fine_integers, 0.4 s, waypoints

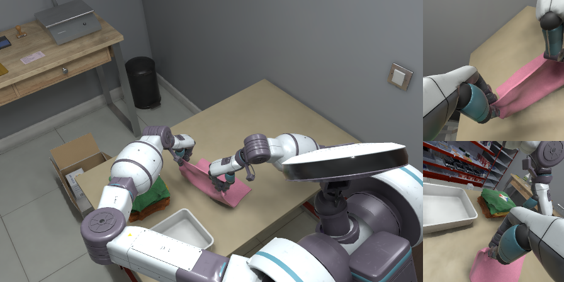R 602 -44 126, 4 3 -100, 81 58 6, 0, tips 20 47 153, 25 65 155, 5 62 154. L 810 -17 130, 15 5 -99, -16 99 2, 0, tips 22 -46 154, 30 -64 155, 6 -61 154. Base. Camera -140 536 1307, 57 -42 -70, -63 -77 -5
60214,-4393,12623,14183,27747,771,0,1990,4693,15329,2528,6498,15522,512,6158,15388,80957,-1652,12994,-2401,29818,541,0,2197,-4556,15390,2970,-6376,15526,608,-6114,15413,0,0,0

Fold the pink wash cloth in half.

60326,-4668,11687,14224,27713,752,0,2412,7539,14181,2892,4326,14632,626,5400,14983,81049,-1999,11954,-2404,29883,558,0,2371,-6683,14627,2914,-4877,14958,644,-5597,15187,0,6,0
